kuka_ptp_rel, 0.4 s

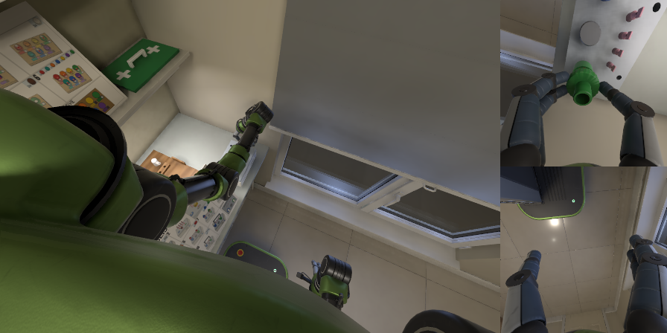R joints -1 -38 112 0 -108 1, 152 -219 70, 11 0 -99, 99 0 11, 126, tips 0 -75 146, 12 74 147, -12 74 147. L joints 0 25 67 -40 -100 -82, 604 290 175, 0 1 -100, -21 98 0, 42, tips 0 30 145, 12 -29 147, -12 -30 147. Torso joints 784. Base. Head 25 62. Camera 91 27 991, 42 20 -88, 42 -91 0

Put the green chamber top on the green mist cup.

L: PTP_REL {A1 0.33, A2 0.63, A3 -2.28, A4 0.94, A5 0.89, A6 0.34}
L: GRIP(27.7)
